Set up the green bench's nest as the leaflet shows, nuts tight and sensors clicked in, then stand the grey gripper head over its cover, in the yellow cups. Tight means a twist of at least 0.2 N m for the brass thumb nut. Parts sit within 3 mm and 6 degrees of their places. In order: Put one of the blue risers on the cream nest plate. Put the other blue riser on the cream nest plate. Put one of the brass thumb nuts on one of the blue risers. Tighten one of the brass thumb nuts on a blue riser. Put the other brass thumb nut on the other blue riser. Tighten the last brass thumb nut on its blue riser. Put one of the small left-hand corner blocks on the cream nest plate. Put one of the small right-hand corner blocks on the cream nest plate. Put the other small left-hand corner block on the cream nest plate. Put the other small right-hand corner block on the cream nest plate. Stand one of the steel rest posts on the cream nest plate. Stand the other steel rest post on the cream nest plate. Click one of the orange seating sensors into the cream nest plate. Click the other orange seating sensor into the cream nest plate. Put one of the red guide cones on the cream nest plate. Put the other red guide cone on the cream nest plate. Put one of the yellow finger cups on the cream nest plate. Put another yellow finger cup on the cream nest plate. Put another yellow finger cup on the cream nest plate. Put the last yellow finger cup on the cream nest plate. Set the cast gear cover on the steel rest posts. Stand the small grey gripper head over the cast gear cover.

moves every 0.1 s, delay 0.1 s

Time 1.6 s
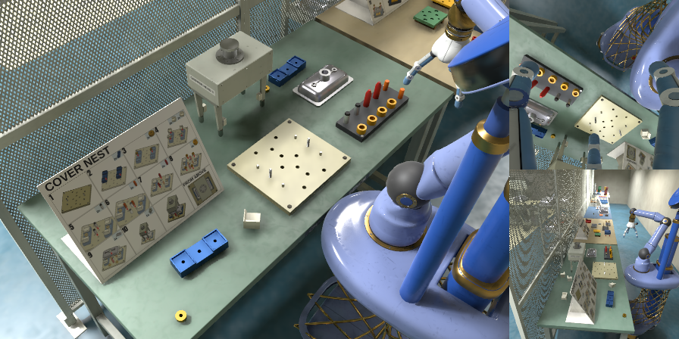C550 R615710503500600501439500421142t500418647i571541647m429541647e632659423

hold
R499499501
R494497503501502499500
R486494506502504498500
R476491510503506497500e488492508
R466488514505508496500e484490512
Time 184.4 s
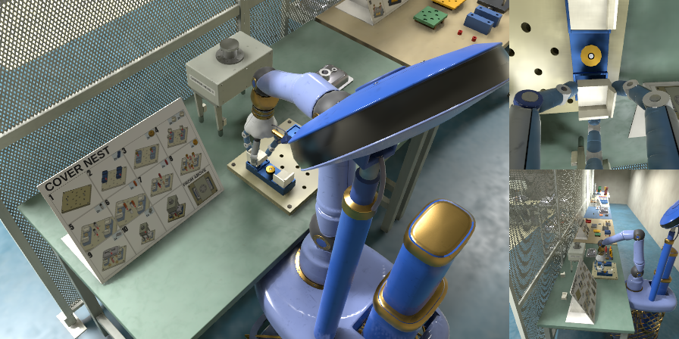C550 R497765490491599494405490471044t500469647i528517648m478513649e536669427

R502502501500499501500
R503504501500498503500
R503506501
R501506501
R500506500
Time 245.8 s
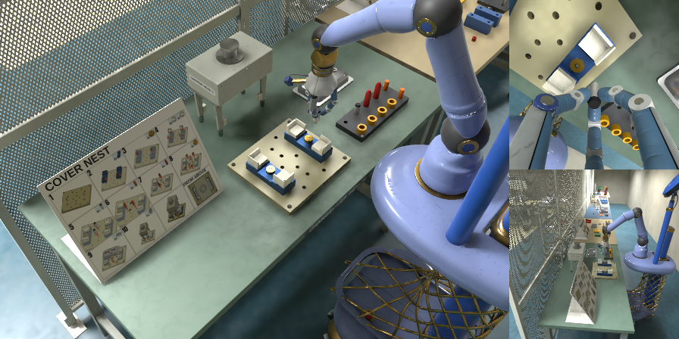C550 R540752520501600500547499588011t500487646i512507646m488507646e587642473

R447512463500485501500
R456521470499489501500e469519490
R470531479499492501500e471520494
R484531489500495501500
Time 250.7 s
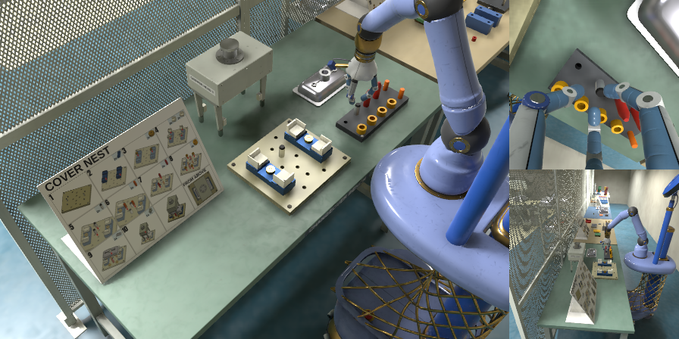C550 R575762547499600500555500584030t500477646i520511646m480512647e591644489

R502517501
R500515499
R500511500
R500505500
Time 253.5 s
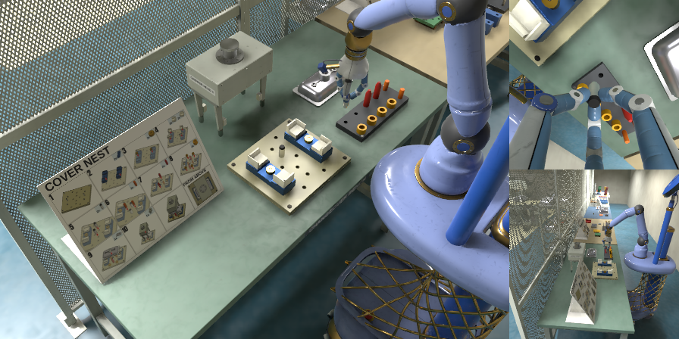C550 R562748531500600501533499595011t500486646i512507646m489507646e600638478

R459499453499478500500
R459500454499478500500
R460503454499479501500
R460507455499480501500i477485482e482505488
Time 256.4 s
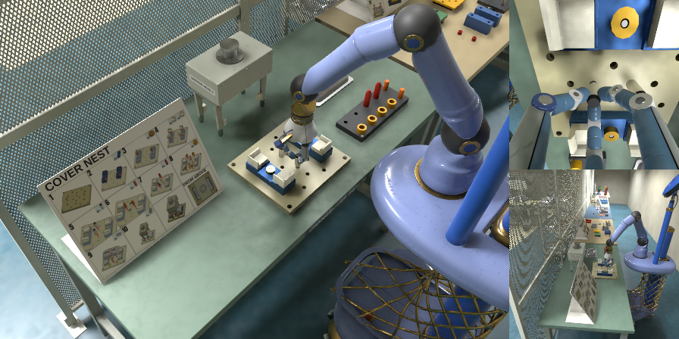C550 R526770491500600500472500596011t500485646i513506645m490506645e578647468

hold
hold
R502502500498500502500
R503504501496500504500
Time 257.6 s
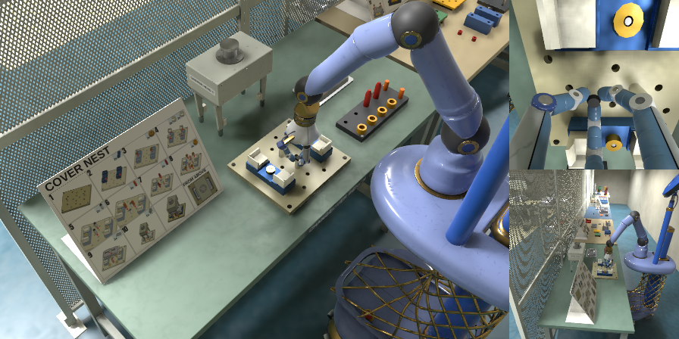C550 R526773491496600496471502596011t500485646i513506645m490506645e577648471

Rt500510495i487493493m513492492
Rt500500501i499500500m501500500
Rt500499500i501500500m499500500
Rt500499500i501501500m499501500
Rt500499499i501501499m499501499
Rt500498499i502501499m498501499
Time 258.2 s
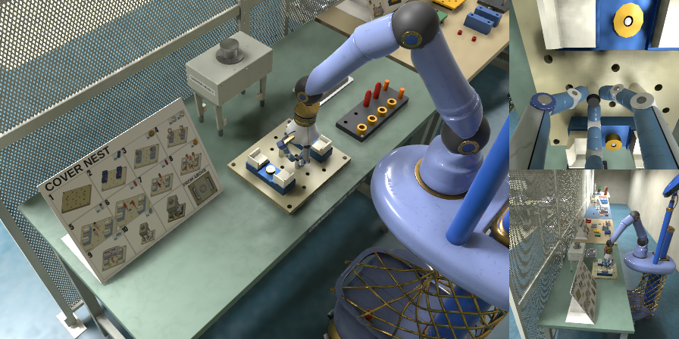C550 R526773491496600496471502596016t500482647i515507646m488507646e577647471

Rt500495499i505503500m493504500
Rt500495500i504503501m493504501
Ri503503501
hold
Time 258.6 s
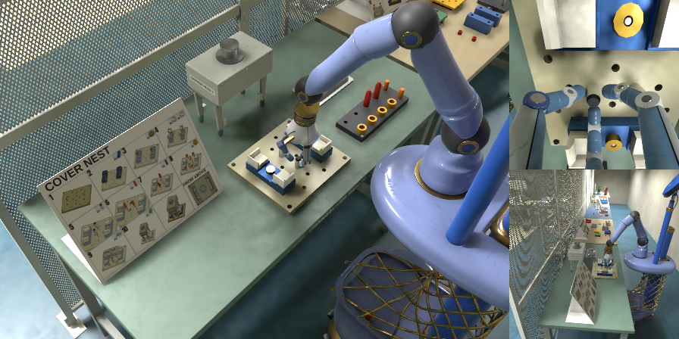C550 R526773491496600496471502596027t500478646i519510646m482511646e577648471

R500497500
R500492500m499500501
R500487500
R500484500
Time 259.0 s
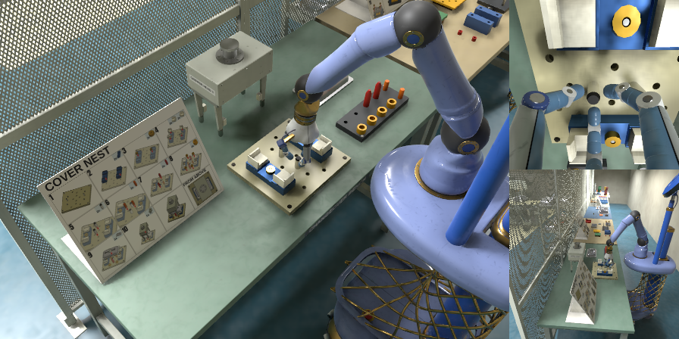C550 R526771491496600496471502596029t500477646i519511646m480511646e578647471

R503478504
R509468510
R520466521500501499500
R532473534500502499500
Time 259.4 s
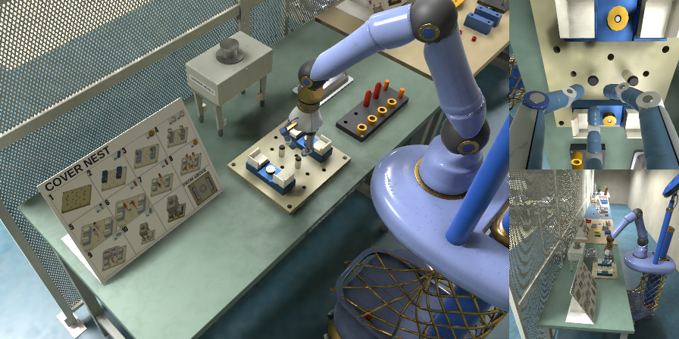C550 R529760494495600496471502596030t500477646i520511646m480511647e585643470

R539485543500502499500
R542493547500503499500
R543497548501503499500
R543500547501503498500
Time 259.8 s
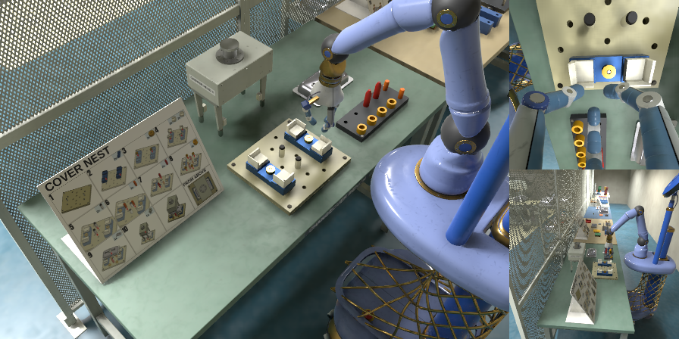C550 R545754512496600496475503597030t500477646i520511646m480511647e596639474

R544500548501503498500
R544500548501503498500
R544500548501504499500
R543500548501504499500
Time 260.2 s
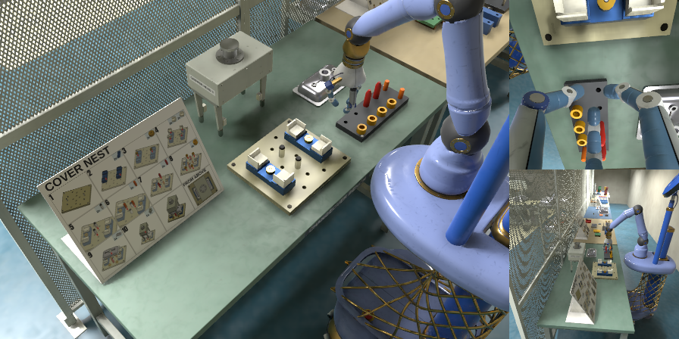C550 R561753529497600497479502598030t500477646i520511646m480511647e599638480

R543500548501504499500
R543500547501503498500
R543500547502503498500
R543500548502503499500
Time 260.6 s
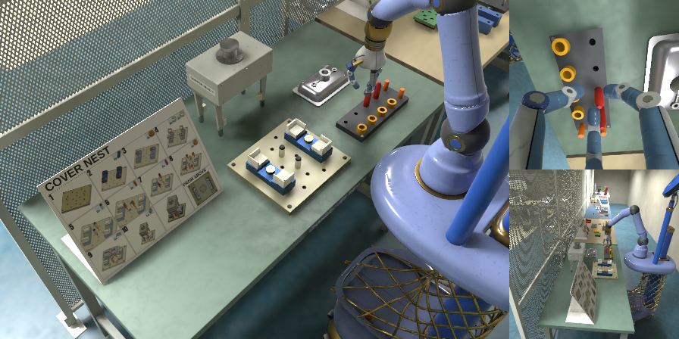C550 R579753550498600498484502599030t500477646i520511646m480511647e600641489

R543503548501503499500e497514531
R542509547501503499500
R536520541
R528533531
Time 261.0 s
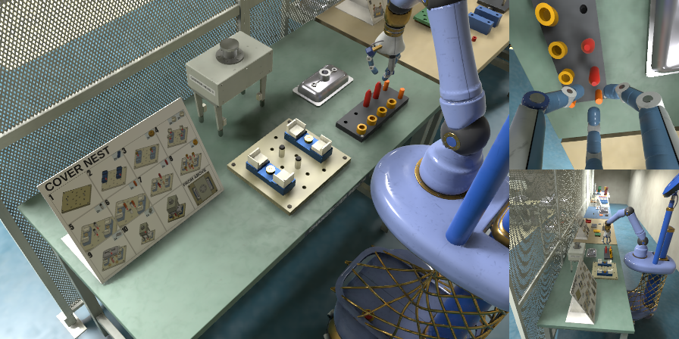C550 R598755569500600499488501599030t500477646i520511646m480511647e600646503

R517537518501501500500
R506531507
R500523501
R499517499
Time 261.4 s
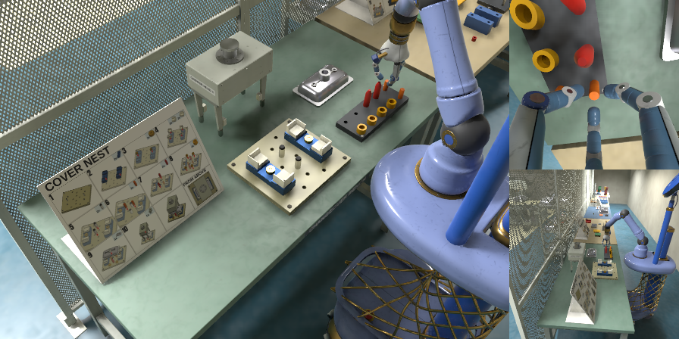C550 R606768578500600499489501599030t500477646i520511646m480511647e600655515

R499512500
R500505500501500500500
R500501500
hold
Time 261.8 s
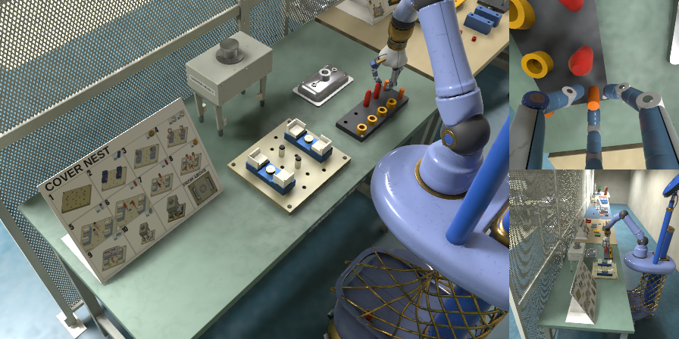C550 R606774578500600500489500599030t500477646i520511646m480511647e599657517

hold
Rt500504501i497498501m505498500
hold
Rt500505500i496498500m505497500
Rt500506500i495497500m505497500
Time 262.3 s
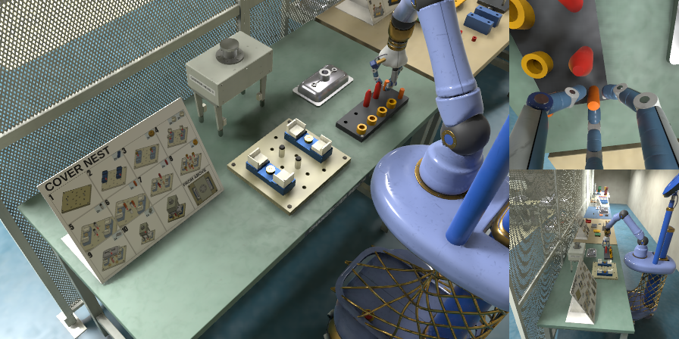C550 R606774578500600500489500599023t500480647i517510647m484510647e599657517

Rt500506500i495497500m505497500
Rt500505500i495497500m505497500
Rt500501499i495497499m501499499
Rt500505498i495497497m506496497
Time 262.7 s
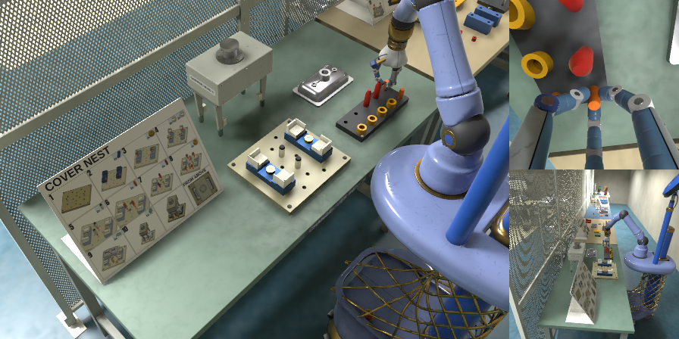C550 R606774578500600500489500599013t500485647i513507647m487508648e599657517

Rt500513494i485492491m516491491
Rt500517491i481489487m521488486
R500497500m520488487
R500492500t500515492
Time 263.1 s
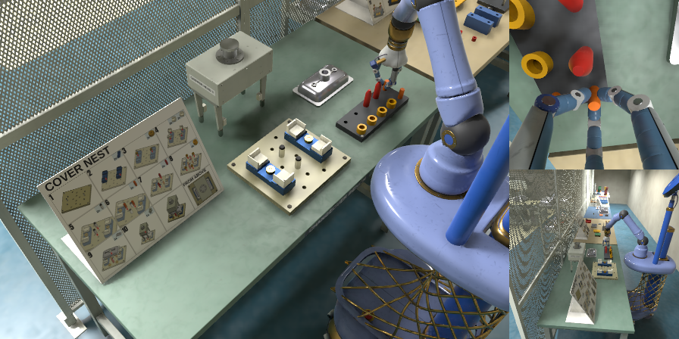C550 R606774578500600500489500599010t500487646i511506646m489507647e599657517

R500487500
R500484500
R499476498500499500500
R499465494500496500500
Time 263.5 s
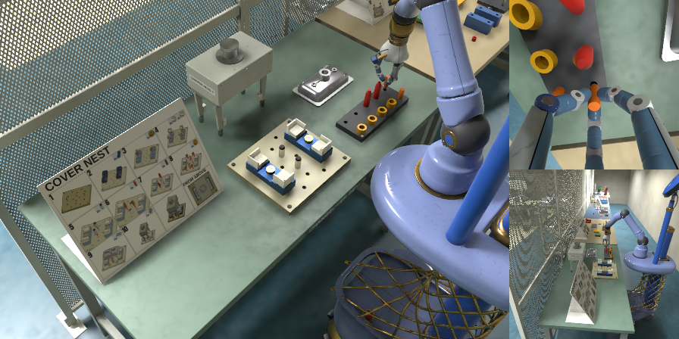C550 R606768578500600500489500599010t500487646i511506646m489507647e600655515

R496459484500493500500
R493461469499491500500t500517491i479488486m521487485
R488470456499488499500t500519489i477487484m524486483
R484483446500485499500t500521488i475485482m526484481
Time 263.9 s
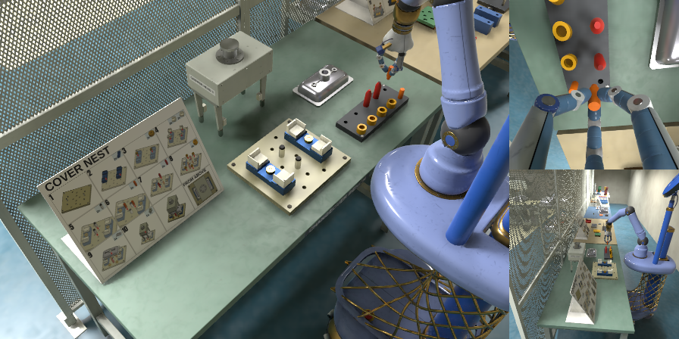C550 R603752569500600500479499598010t500487646i511507646m489507646e603646503

R476493444499483500500
R466498449499481500500i475485481
R458500454499480500500
R454500457499479500500
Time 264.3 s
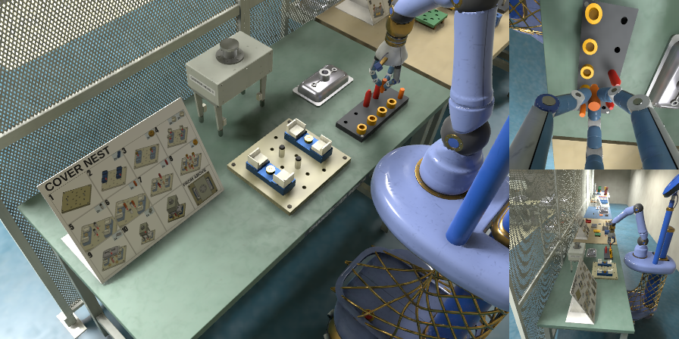C550 R592749547500600501455499589009t500487646i511506646m489507646e609637485

R451500460499478500500
R450500462499478500500
R449500464499478500500
R448500465499478500500
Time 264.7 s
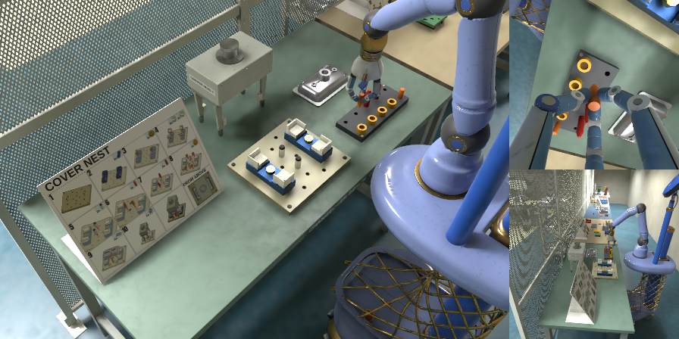C550 R572749531500600501430500571009t500487646i511506646m489507646e609636478

R446500466499479500500
R446501467499480501500
R446504467499481501500
R448508467499483501500
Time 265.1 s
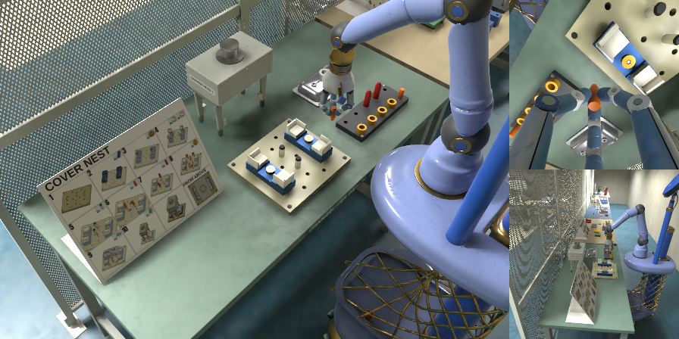C550 R549749517501600500412500547009t500487646i511506646m489507646e602637477

R450515469500485501500e467512498
R456523473500487501500
R466531480500490501500
R480536488499493501500
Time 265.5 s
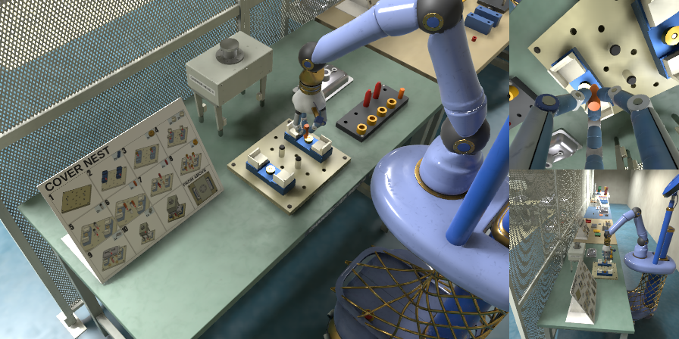C550 R530757504501600500404501528009t500487646i511506646m489507646e589642476

R490532494499495501500
R497522498
R500511500
Rt500518490i478487485m522486484
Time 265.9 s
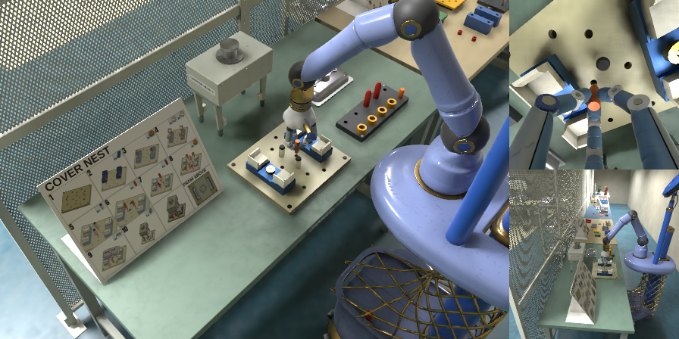C550 R526768502501600500403501522009t500487646i511506646m489507646e579647479

Rt500515492i482489488m518488488
hold
hold
R500504501
R499508501501500500500
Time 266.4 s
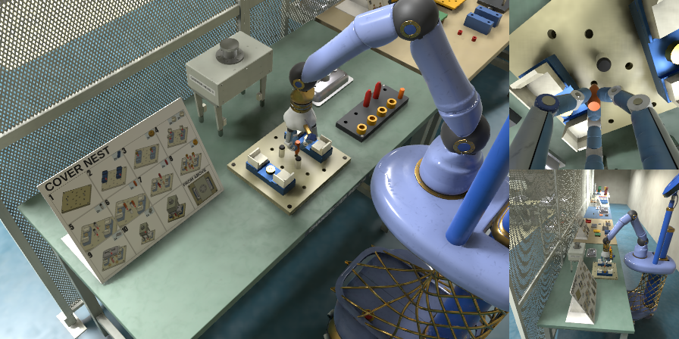C550 R526769502500600500403500523010t500487646i511506646m489507646e579648479

R499510501
R500510500
R501512500
R500516500t500517491i480488487m521487486
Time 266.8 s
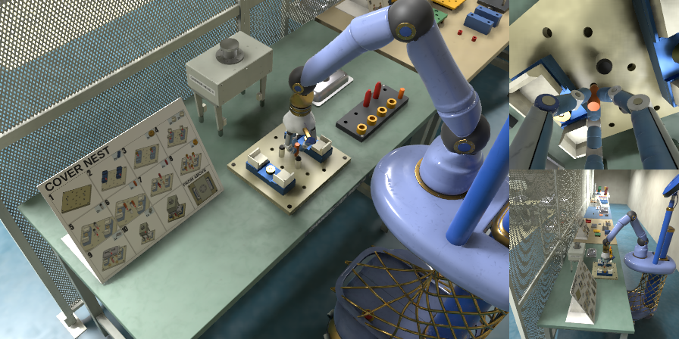C550 R526772502500600501403500523010t500487646i511506646m489506646e577649479

R499516501t500520489i477488484m523487484
Rt500523487i475488483m524487483
hold
Rm523489485
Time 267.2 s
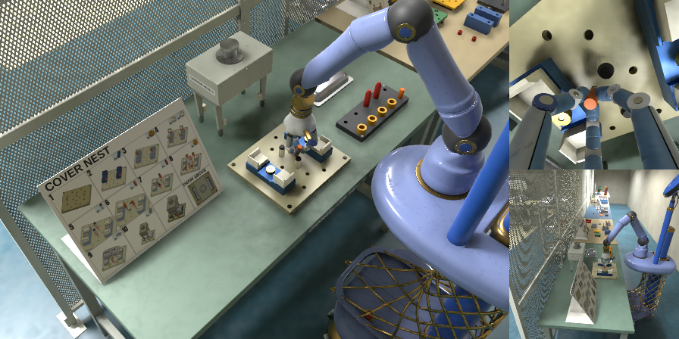C550 R526773501500600501403500523009t500484647i512503644m491503643e576650480

R498510502
R499501501
R500492500
R500491500
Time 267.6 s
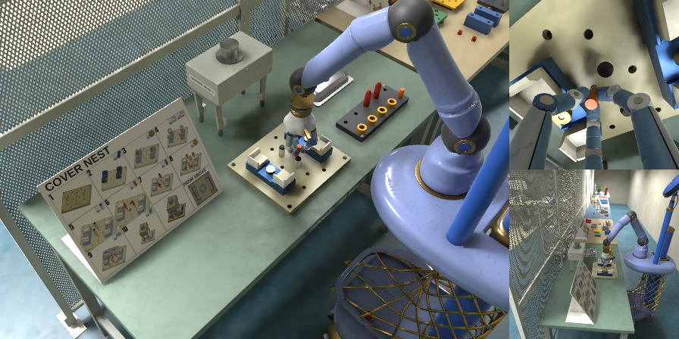C550 R526772502500600501403500523009t500485647i512505645m490505645e576649479

Rt500520490i477488485m522487485
R500498500t500515493i481490489m519489488
Rt500515492i481489488
hold
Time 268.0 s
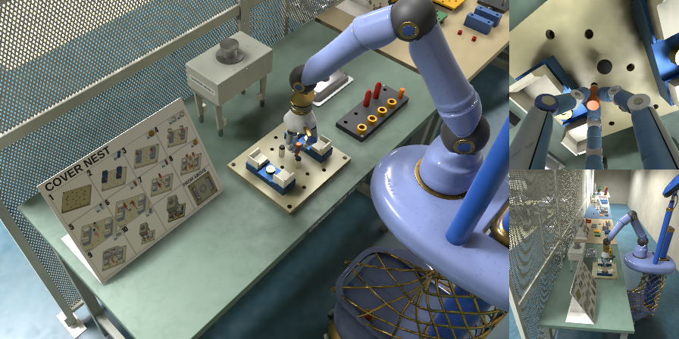C550 R526770501500600501403500523010t500486647i512506646m490506645e578648479

R499501502497500497500
R497504504495500494500
R497507503496500495500
R499509501
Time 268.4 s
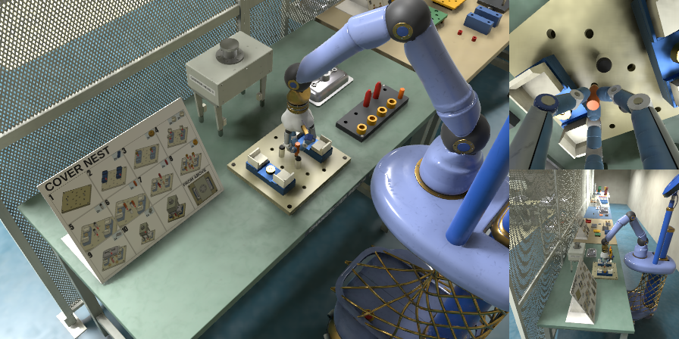C550 R525771502506600496403506522010t500486647i512505646m490506645e576650481

R501512500
R501516500t500518491i478489486m521487485
R500516500t500522488i476489485m521489486
Rt500525486i474490483m522489485
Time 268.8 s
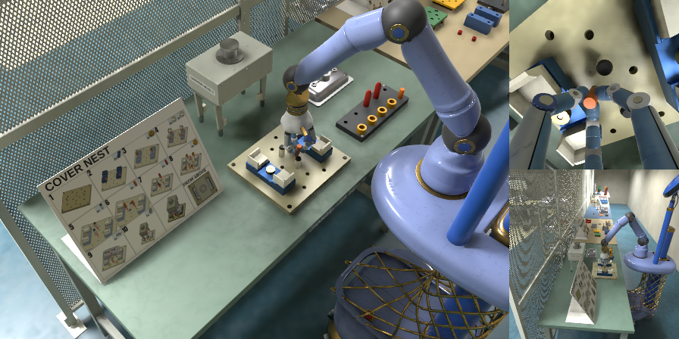C550 R526773502506600496403507522009t500483648i513502645m492502643e574652482

Rm521491487
hold
R498510502i473491484
R499505501
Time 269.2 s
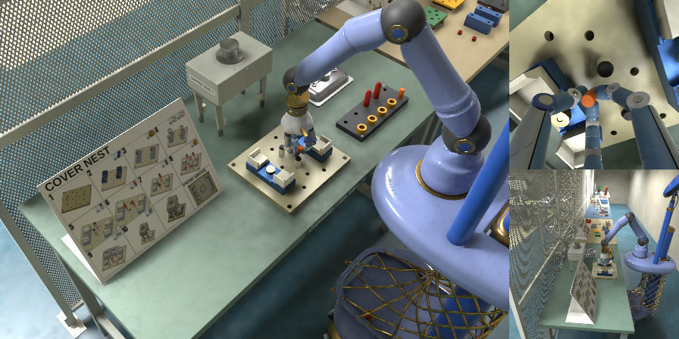C550 R526774502506600496403507523009t500482648i513501644m493501642e573652482

R500501500
R500499500
R500497500
R500496500i474488482m522488484
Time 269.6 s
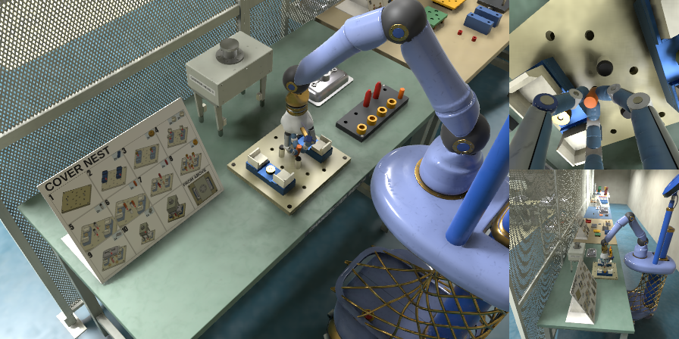C550 R526773502506600496403507523009t500484647i513503645m492503643e574652482

R500495500t500521489i476488484m520488486
R500496500t500517492i480490488m516490490
Rm516490489
hold
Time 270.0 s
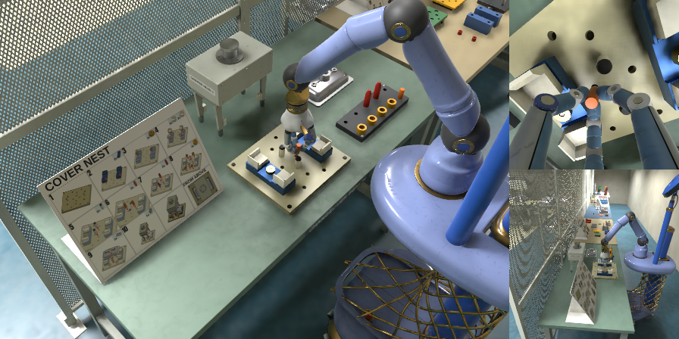C550 R526771502506600496403507522009t500484648i513504646m492504644e575651481

Rt500517491i479490487
hold
R500500501498500499500
R499500502496500497500
R498501502495500496500
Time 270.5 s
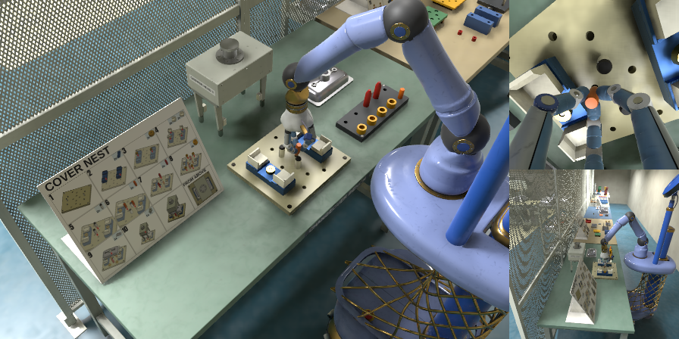C550 R526771502507600494403509522009t500484648i513504646m492504644e575651482

R498501502494500496500
R498501502494500497500
R498501503495500497500
R499501502
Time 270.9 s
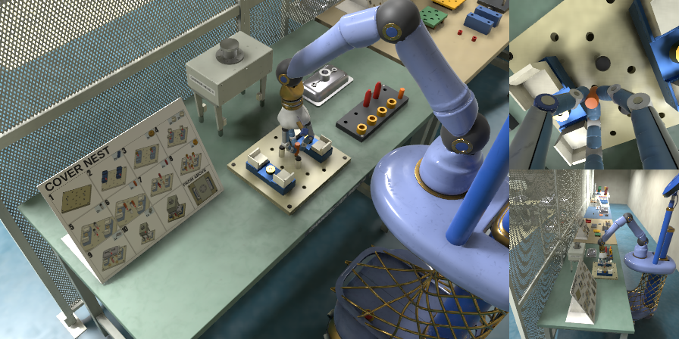C550 R525772503513598486404515521009t500484648i513504646m492504644e572654486

R499500501499500499500
R500500500t500516492m517489488
hold
hold
hold
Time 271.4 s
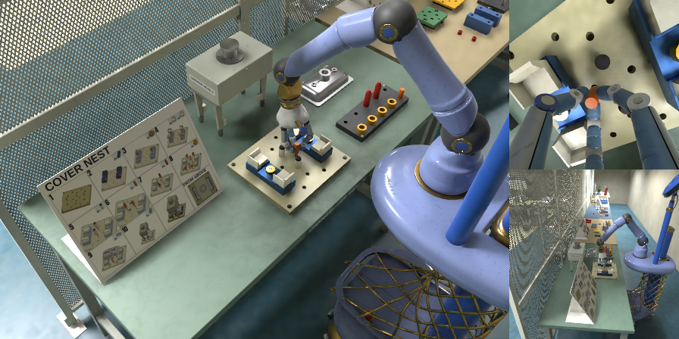C550 R525772503514598485404517521009t500484648i513504646m492504644e571656487

R500501500500492500500
R500502499500486500500
R500502499500489500500
hold
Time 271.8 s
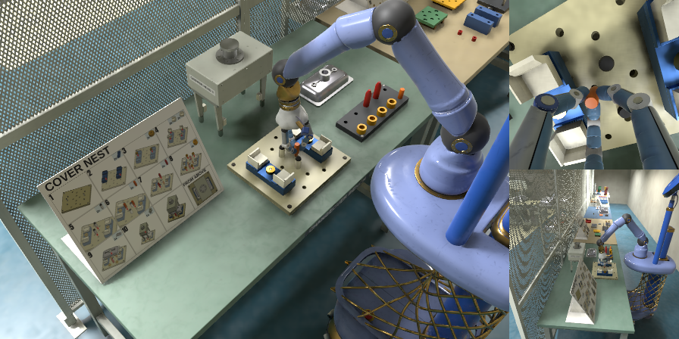C550 R525772503516598486402517511009t500484648i513504646m492504644e571656487

hold
R501500501i479489487m518489487
hold
R501500501
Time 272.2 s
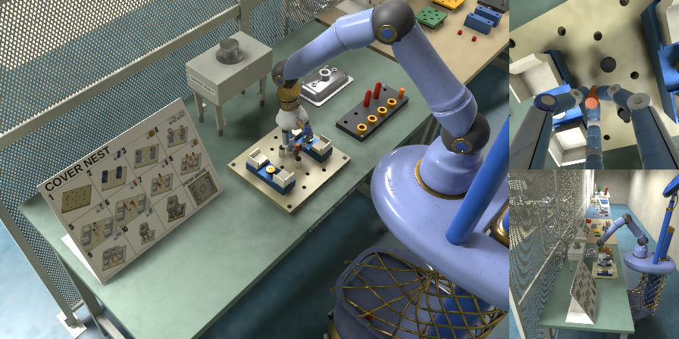C550 R525773503516598487402517508009t500484648i513504646m492504644e570656487

hold
R500502500
R500503500
R500503500
R500503500
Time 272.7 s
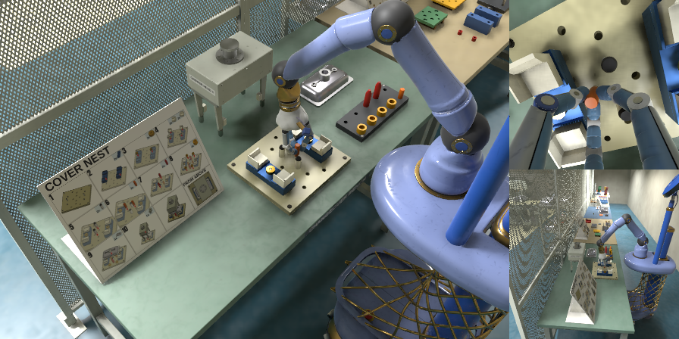C550 R525773503516598487402517508009t500484648i513504646m492504644e570657487

hold
hold
hold
R500503500
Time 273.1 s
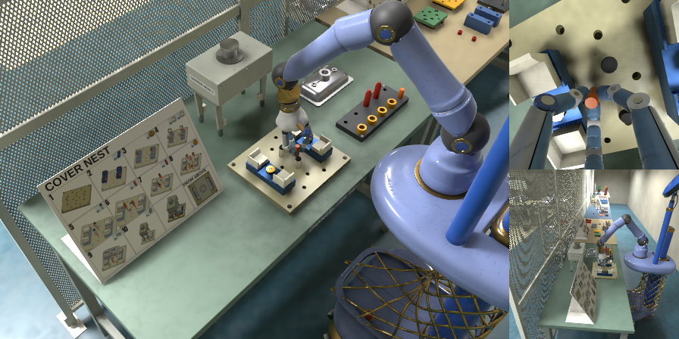C550 R525774503516598487402517508009t500484648i513504646m492504644e570657488

R500506500
R500507500t500515493i479489486
R501506500
R501506501t500518491i476489484m520488485
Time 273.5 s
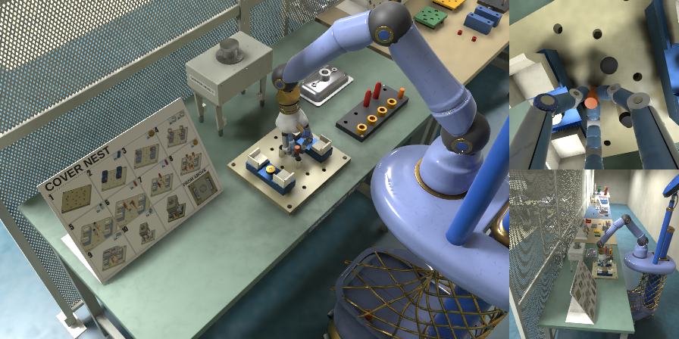C550 R525776503516598487402517508009t500484648i513503646m492504644e569658488

Rt500520490i474488482m522487483
Rt500522488i472487480m524486481
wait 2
R501503500m523487482
R501500500
R501499500
R501498501
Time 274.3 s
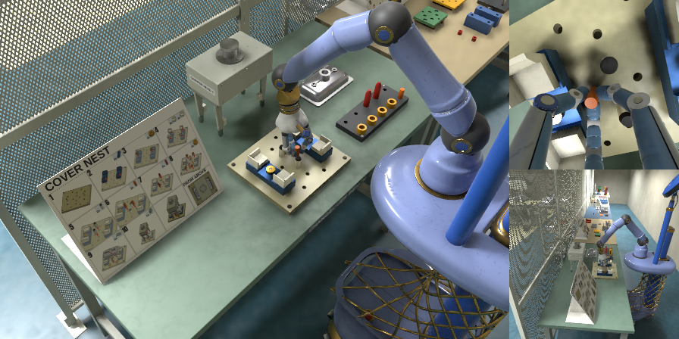C550 R525776503516598486402517508009t500484648i513503645m493504644e569658488

hold
Rt500521489m524485480
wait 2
Rt500511495i485492491m513492491
Rt500501500i499500500m501500500
Rt500499500i501500500m499500500
Rt500498500i501501500m499501500
R500499500t500498499i501500499m498500499
Rt500498499i501501499m498501499
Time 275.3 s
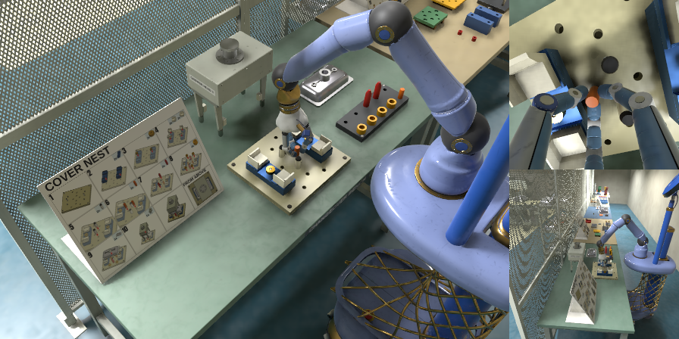C550 R525775503516598487402517508014t500482648i516505647m491505644e569657488

Rt500497500i502501499m497501500
hold
Rt500499500i500501500m497502501
Rt500500499i500502501m497502502
R500497500t500501499i499503501m496503502
R500491500
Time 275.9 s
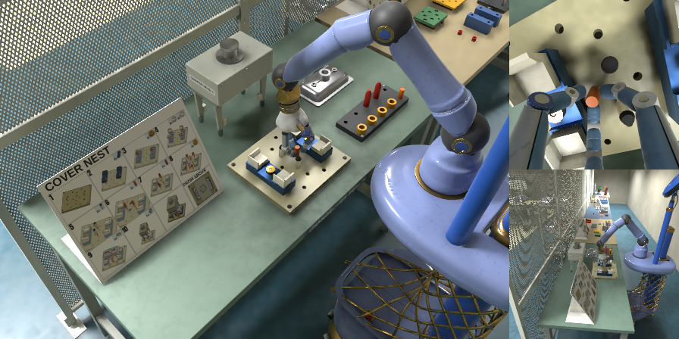C550 R525775503516598487402517508020t500479647i517507646m487507645e569657488

R500485500
R500481500i500501500m498501501
R504475503501501500500
R511466508502504500500
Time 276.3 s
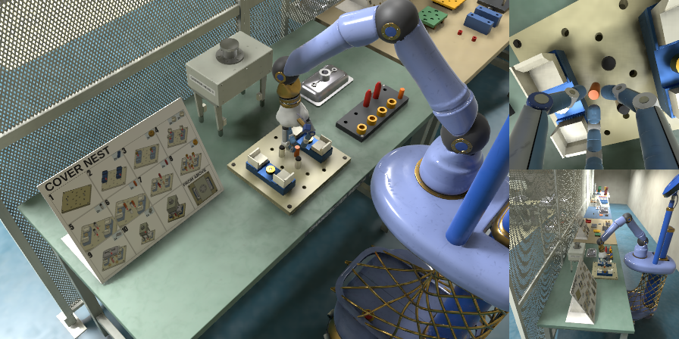C550 R525769503516598487402517508023t500480647i517509647m484509646e572655487

R524465516502509499500
R537473525503513499500
R545484531503515499500
R549492534504518500500
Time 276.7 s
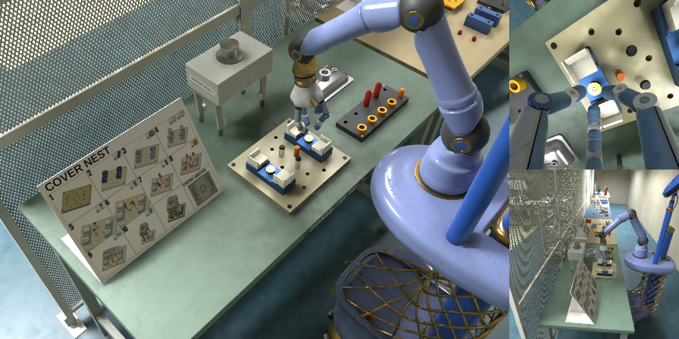C550 R537756511514598489404516522023t500480647i517510647m483510647e583647485

R550497535505521500500
R551499535505523500500
R550499535505524500500
R550499535505524500500
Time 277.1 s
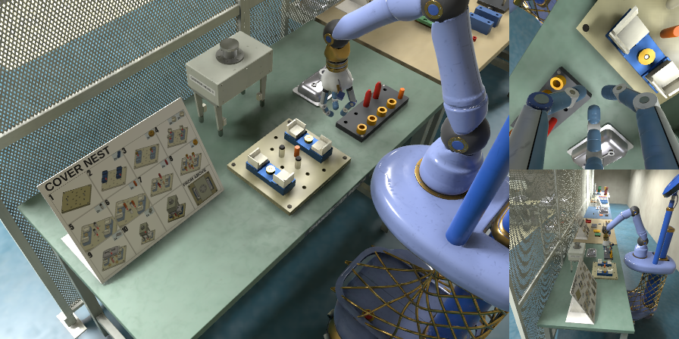C550 R555755524510599491413514548023t500480647i517510647m483510647e594641485

R551499535505525500500
R551499535505526500500
R550499535505526501500
R550499535504525501500e508501509
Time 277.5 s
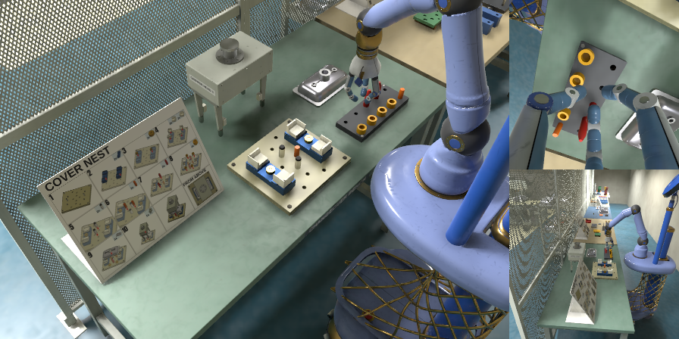C550 R579754541506600495440508579023t500480647i517510647m483510647e602639487

R550499536504523501500
R550499536503522501500
R550503535503520501500
R549509535503518502500
